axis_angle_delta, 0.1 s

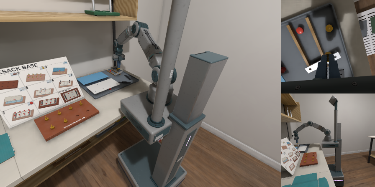R 710 -64 73, 0 0 -100, -9 -100 0, 4. Base. Camera -375 513 593, 64 -53 -56, -59 -80 8

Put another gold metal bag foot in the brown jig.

position: -3.8 4.5 1.5; rotation: -0.09 0.99 -0.08 0.2; gripper: 0.0
base: 0.0 0.0 0.0
